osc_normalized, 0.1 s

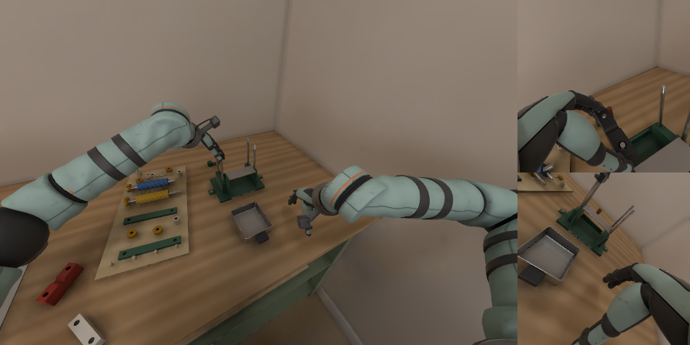R 421 -213 104, 0 0 -100, 100 0 0, 81, tips 13 -10 103, 20 89 104, 6 90 105. L 665 -18 174, 12 -51 -85, -98 -19 -2, 70, tips 13 3 105, 20 -80 105, 5 -79 105. Base. Camera 175 -24 475, 75 -22 -63, -24 -97 4

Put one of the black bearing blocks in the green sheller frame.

[0.000, 0.000, 0.000, 0.000, 0.000, 0.000, -1.00, 0.000, 0.000, 0.000, 0.000, 0.000, 0.000, 0.000, 0.000, 0.000, 0.000, 0.000, 0.000, 0.000, 0.000, 0.000, -0.37, 0.000, 0.000, 0.000, 0.000, 0.000, 0.000, 0.000, 0.000, 0.000, 0.000, 0.000, 0.000]
